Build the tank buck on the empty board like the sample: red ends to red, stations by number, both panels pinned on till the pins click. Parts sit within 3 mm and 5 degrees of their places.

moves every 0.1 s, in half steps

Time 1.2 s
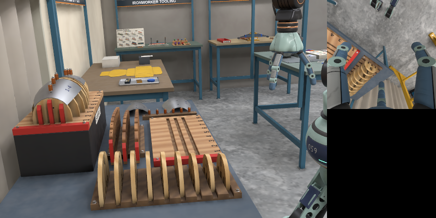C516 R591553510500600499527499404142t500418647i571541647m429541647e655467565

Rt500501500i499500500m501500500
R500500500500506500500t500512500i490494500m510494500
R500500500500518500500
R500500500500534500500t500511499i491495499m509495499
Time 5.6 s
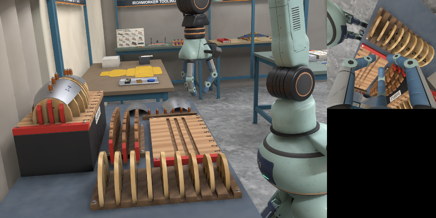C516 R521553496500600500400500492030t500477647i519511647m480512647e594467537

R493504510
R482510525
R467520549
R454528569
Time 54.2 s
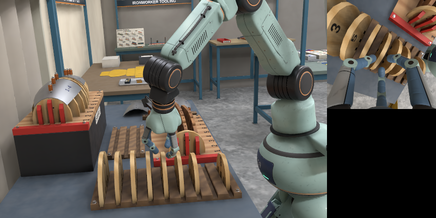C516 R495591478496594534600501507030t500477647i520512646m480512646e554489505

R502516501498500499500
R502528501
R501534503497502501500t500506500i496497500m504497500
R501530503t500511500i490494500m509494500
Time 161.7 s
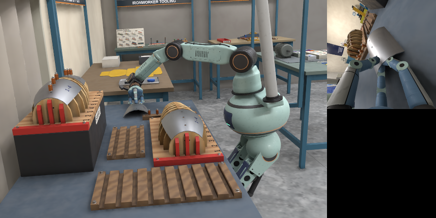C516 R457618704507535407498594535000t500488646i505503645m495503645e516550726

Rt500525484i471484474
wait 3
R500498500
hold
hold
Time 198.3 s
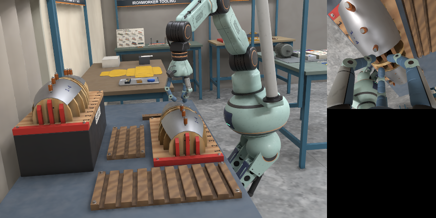C516 R513577572499600505445496583031t500477646i520511647m479512646e558489639

R494502633498500499500
R494508633
R494516628
R492524628498500499500
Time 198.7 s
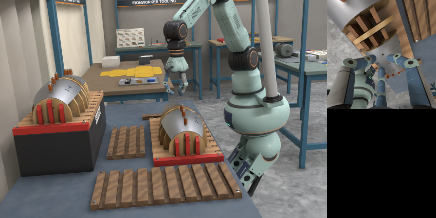C516 R511579601499600503445497583030t500477646i520511647m480512646e563478658

R490526627
R490526627498500499500
R490526627498500499500
R492528623498500499500
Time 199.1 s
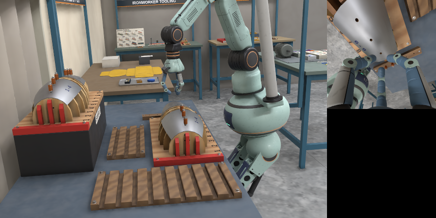C516 R508584629500600500445500583030t500477646i520511647m480512646e567474670

R491544619498500499500
R493562606498500499500
R496574579
R497578551
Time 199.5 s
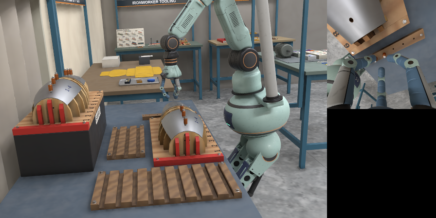C516 R506597652501600498445502583030t500477646i520511647m480512646e564474675

R499562528
R499538513
R500516504
hold
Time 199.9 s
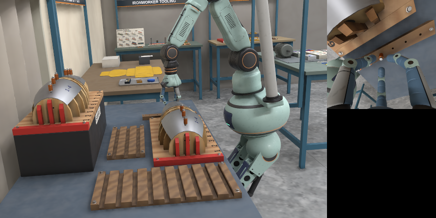C516 R506607656501600499445501583030t500477646i520511647m480512646e558477674

R500500500
hold
hold
hold
R500508500
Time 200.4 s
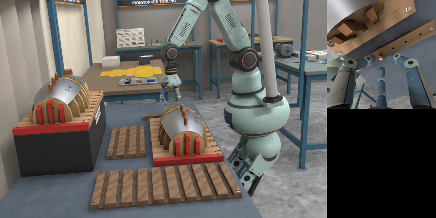C516 R506607656500600499445501583030t500477646i520511647m480512646e558477674

R500516500
R500526500
R500532500t500504500i496498500m504498500
R500528500
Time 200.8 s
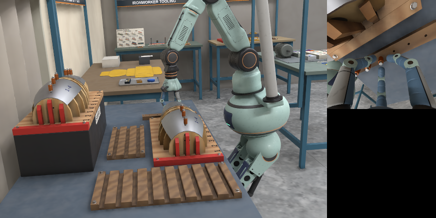C516 R506613656500600499445501583027t500479646i519510647m481511646e554479673

R502520501i495498500m504498500
R500510500t500504501i495498500m504498500
Ri495497500m504498500
Rt500504500i496497500m504498500
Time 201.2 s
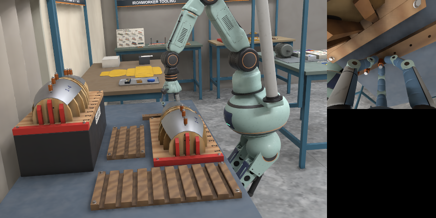C516 R506615656500600499445501583016t500484647i513508647m486509647e552480673

Rt500506500i495497500m504497500
Rm504497500
Rt500503500i497498500m504497500
Rt500503498i496497498m504498498
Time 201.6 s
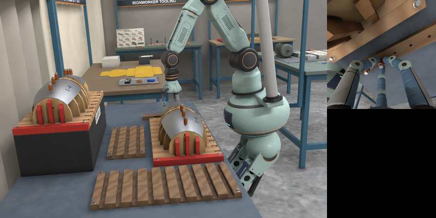C516 R506614656500600499445501583011t500487648i511506648m488507648e552480673

Rt500506496i492495495m508495495
Rt500509495i488493493m511493493
Ri489494493
Rm510494494
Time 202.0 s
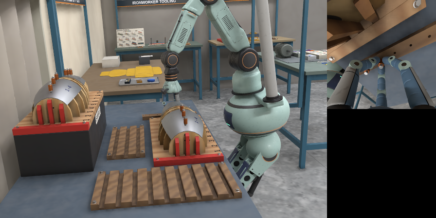C516 R506615656500600499445501583009t500487646i510505646m489507646e552480673

R500492500
R500482500
R500474500
R501464498
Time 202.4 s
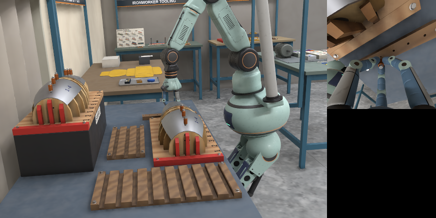C516 R506610656500600499445501583009t500487646i509505646m489507646e555479673

R501444494
R500422485
R501406472
R502398457
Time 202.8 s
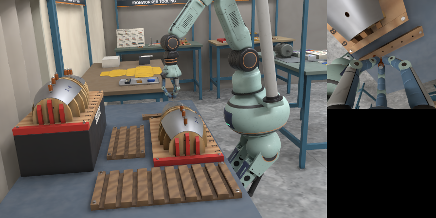C516 R506592651500600499445501583009t500487646i509505646m489507646e566473676

R504422427
R506450398
R506474382500500500500
R508484379
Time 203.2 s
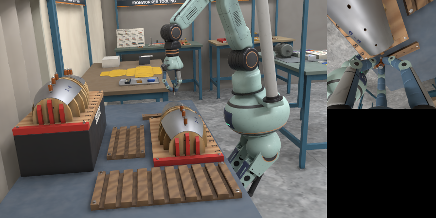C516 R508582629500600500445500583009t500487646i509505646m489507646e569473673

R508488377
R509488381
R507490396
R505494415
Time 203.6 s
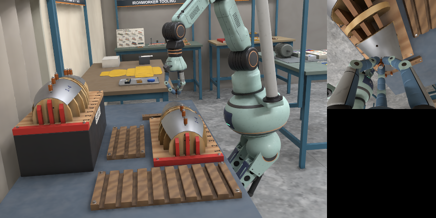C516 R510579604500600500445500583009t500487646i509505646m489507646e564477662

R504506447
R502514477
R501512494
hold
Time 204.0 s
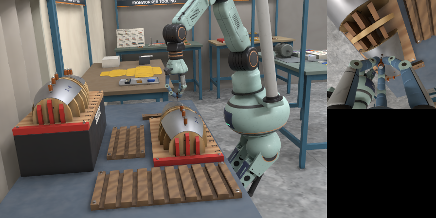C516 R511581599500600499445501583009t500487646i509505646m489507646e562479658

hold
hold
Ri491495495
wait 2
R496508498503500503500t500512493i486492491m515491490
R494514499506500507500t500513493i484491490m516490489
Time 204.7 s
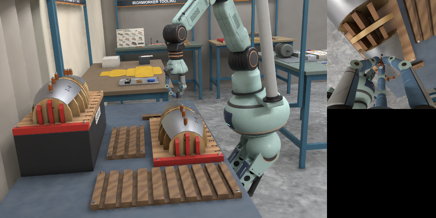C516 R510582599499600500445500583008t500487646i509505646m489507646e562479657

R496516498504500506500
R499516502
R499516502
R498518499
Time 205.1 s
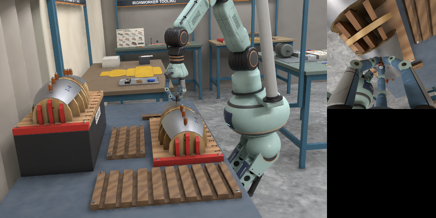C516 R510585599497600501445497583008t500488646i509505646m489506646e561480656

R500520500
R500524500
R499526502
R499530502i484490489m516491491
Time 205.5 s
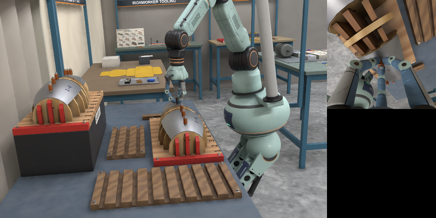C516 R510588599496600501445497583008t500488645i509505646m489506645e560480655

R499522502
hold
hold
R500514500
R500508500t500509495i488493493m513493493
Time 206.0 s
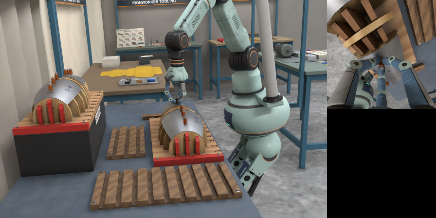C516 R510588599496600501445497583007t500488645i508506645m489507645e560481655

R500504500500500500500t500503499i496497498m505497498
R500500500t500499500i501500500m499500500
R500500500t500497500i502501500m498501500
R500500500t500495500i504502500m496502500
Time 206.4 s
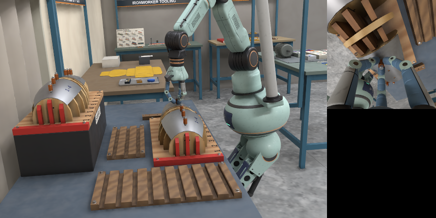C516 R510588599496600501445497583011t500486646i510506646m487508646e561480655

R500490500t500491500i510505500m492505500
R501476503t500492501
R502466516i507504501m496502501
R505466537
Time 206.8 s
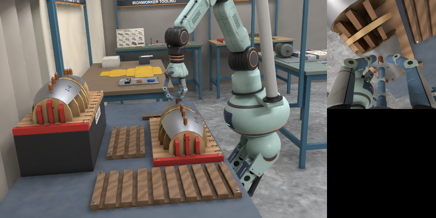C516 R510583600496600501445497583029t500478646i519511646m480512646e563479657

R509484574
R514508602499500497500
R516520617
R517520615500500496500
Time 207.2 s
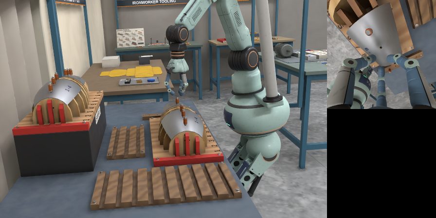C516 R512583621497600500445499583030t500477646i520512646m480511647e569473669

R516522617
R516526612501502498500
R515546605501502498500
R510564592501500498500
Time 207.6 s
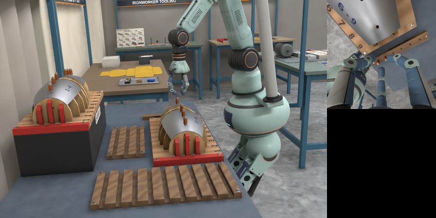C516 R515590646499600499445500584030t500477646i520512646m480511647e574471677

R503572563
R501570538501500498500
R502554521
R501534512
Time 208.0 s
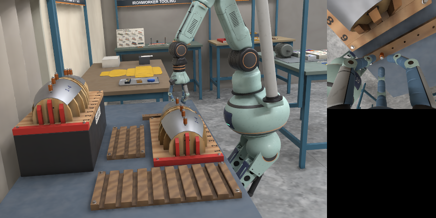C516 R516605656500600499445501584030t500477646i520512646m480511647e566474676

R500514504
hold
hold
hold
hold
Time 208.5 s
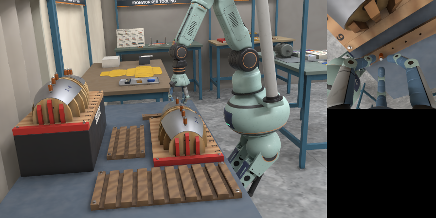C516 R516607656500600499445501584030t500477646i520512646m480511647e564474675

R500506500
R500516500
R500526500
R500532500t500505500i496497500m505498500
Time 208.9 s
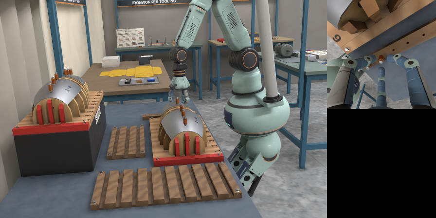C516 R516611656500600499445501584030t500477646i520512646m480511647e561476675

R500528500
R500520500t500505500m505497500
Rt500505500i496498500m505497500
Rt500505500i496498500m504497500
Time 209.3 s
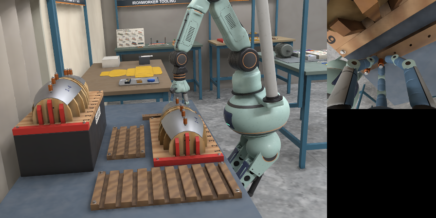C516 R516614656500600499445501584017t500484647i515509647m486508647e558477673

R500500500t500505500i496498500m505497500
Rt500505500i496497500m505497500
Rt500500499i496497500m501499500
Rt500501499i499499499m503498498
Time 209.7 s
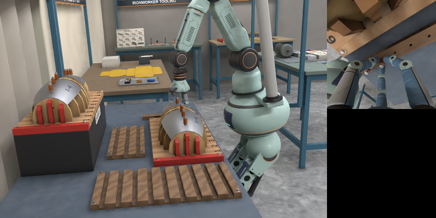C516 R516614656500600499445501584011t500486647i512506647m488507648e558477673

Rt500505498i495498497m507496496
Rt500508497i493497496m510494495
Rm509495495
Rt500506497i493496496
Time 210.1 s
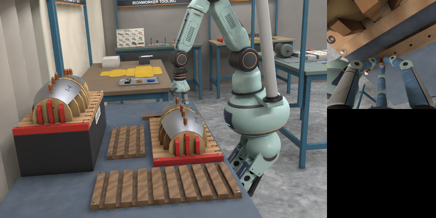C516 R516614656500600499445501584009t500488646i511506646m490507647e558477673

hold
R499492502
R499482502
R500472500
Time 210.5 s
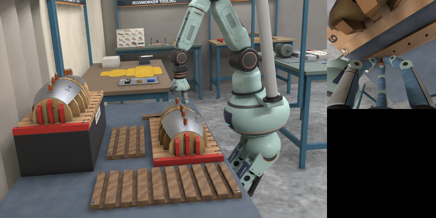C516 R516612657500600499445501584009t500487646i511506646m490507647e559477674

R499462497
R500442491
R500420485
R498404471m507494496
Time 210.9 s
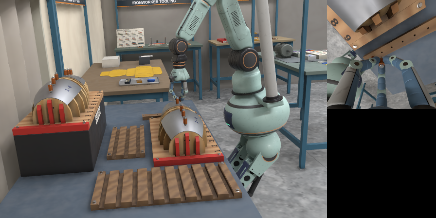C516 R516597654500600499445500584009t500487646i511506646m490507647e570472677

R496402455t500507497i492496496m508493495
R487424424t500508496i491495495m509493494
R480456397t500509496i490495495m511493494
R476476380
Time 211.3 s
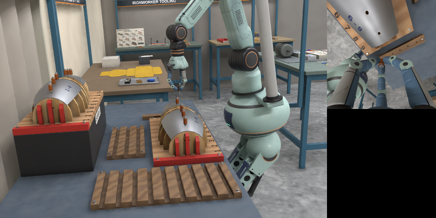C516 R513582635500600500445500584009t500488646i511506646m490506647e575471676

R477486378500500500500
R481492395
R483496414
R488506447
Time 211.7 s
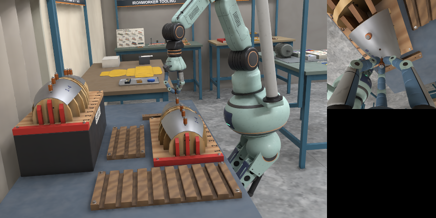C516 R510581614500600500445500584009t500488646i511506646m490506647e566475666

R494516473t500507497i492495496m509493495
R497512492t500506497i493496496m508494495
R500504500
Rt500506497
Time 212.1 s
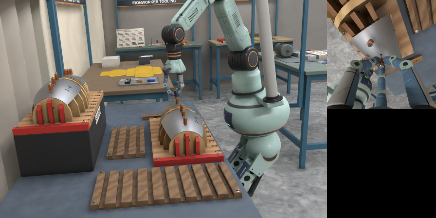C516 R509583612500600500445500584009t500488646i511506646m489506647e564476664

R500500500i494496497m507494496
hold
hold
R500508500500500504500t500507497i492496496m509494495
R503516499501500507500t500510495i489494494m512492493
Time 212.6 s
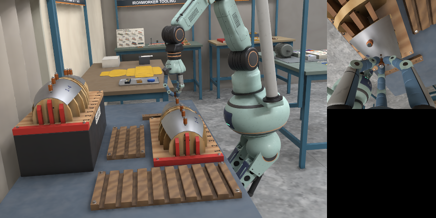C516 R509583612499600500445500584009t500488646i511506646m489506647e564476664

R503516499
R500516500
R500516500
R500518500
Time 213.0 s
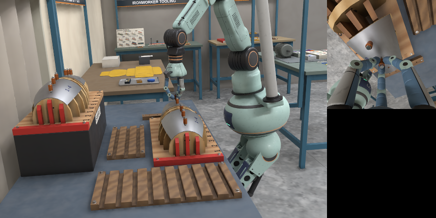C516 R509587612497600500445498584008t500488646i511506646m490506647e564477663

R500524500t500511494i487493492m514491491
R499528502t500512494i486492491m515490490
R501528503t500513493i484491490m517489489
R502530501m517490489
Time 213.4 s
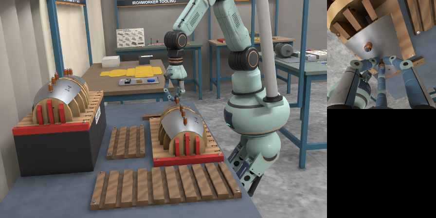C516 R509589612497600499445499584008t500488646i511506645m490506646e563477662

R500526500
hold
hold
R500514500
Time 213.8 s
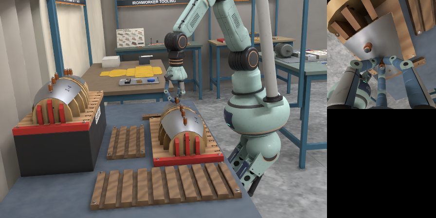C516 R509590612496600499445498584007t500489645i510507645m490506645e562477662

R500508500500500500500t500509496i488493494m513492493
R500504500t500503499i496497498m505497498
R500500500t500499500i501500500m499500500
Rt500497500i502501500m498501500
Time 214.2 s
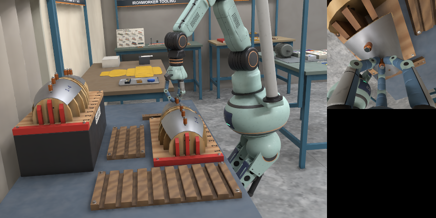C516 R510590612496600499445499584011t500487646i512507646m489507646e563477662

R498500499t500495499i504502499m496502499
R500488500t500490500i508505500m492505500
R501476503m492505501
R509466519t500494501i505503501m494503501
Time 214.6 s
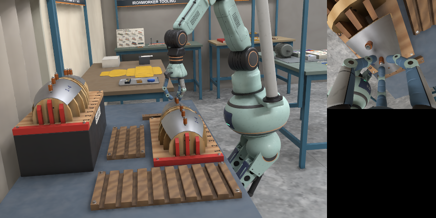C516 R510586613496600499445499584028t500478646i519511645m482511646e564476663

R519466541i502501501
R531486573501500498500
R543510600502500496500
R549520611500500496500
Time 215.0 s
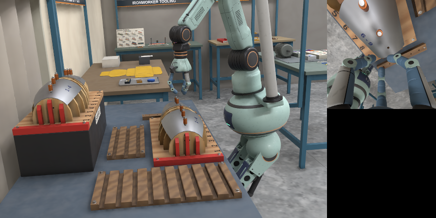C516 R517585631498600499445499584030t500477646i520512646m480512646e573472673

R551526612500500496500
R544542603
R534562592502500496500
R518574567
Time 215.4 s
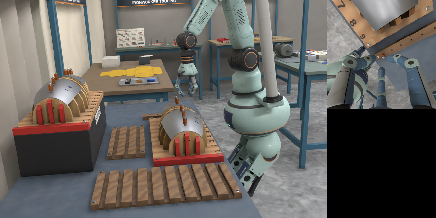C516 R525595652500600499445501584030t500477646i520512646m480512647e579469680

R507574544
R502556525
R501536513
hold
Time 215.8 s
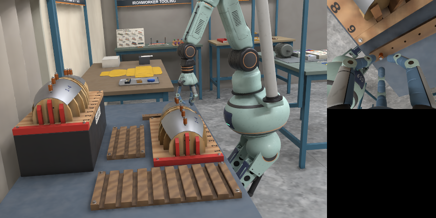C516 R526606657500600499445501584030t500477646i520512646m480512647e571472677

R500504500
hold
hold
hold
R500506500
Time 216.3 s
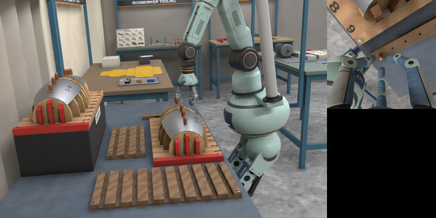C516 R526607657500600500445500584030t500477646i520512646m480512647e570472677

R500516500
R500526500
R500532500t500504500i496498500m504497500
R500528500
